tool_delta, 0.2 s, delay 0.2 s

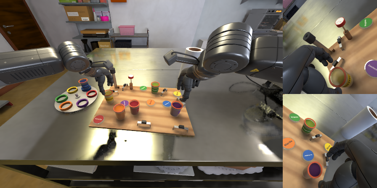R 167 256 311, 0 100 0, 14 0 99, 58, tips 15 11 124, 24 83 125, 6 85 125, -10 41 66, -21 39 59. L -179 309 413, 0 100 0, -17 0 -99, 61, tips 15 -9 124, 24 -84 125, 6 -84 125, -10 -40 66, -21 -39 59. Base. Head 0 30. Camera 417, 0 65 76, 100 0 0

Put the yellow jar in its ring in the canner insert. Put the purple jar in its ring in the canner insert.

R502513553500500504503t500497500i500501500m500498500r500500500l499500500 L500500500t501500500i500500500m500500500r500500500l500500499 B500500500 E500499
